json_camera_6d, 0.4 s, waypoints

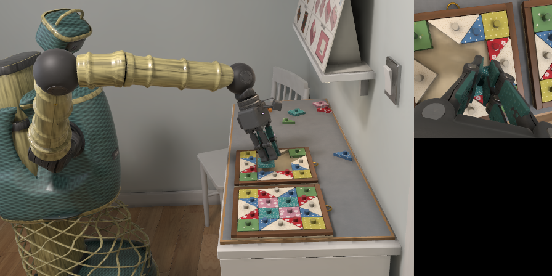R 179 44 1354, 38 91 18, -50 36 -79, 12. Base. Camera 629, -9 -92 -37
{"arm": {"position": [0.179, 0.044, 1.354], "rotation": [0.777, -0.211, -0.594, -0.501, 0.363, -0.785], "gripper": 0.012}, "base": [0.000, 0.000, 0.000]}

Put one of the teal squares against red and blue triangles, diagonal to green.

{"arm": {"position": [0.178, 0.061, 1.360], "rotation": [0.781, -0.214, -0.587, -0.493, 0.365, -0.790], "gripper": 0.000}, "base": [0.000, 0.000, 0.000]}
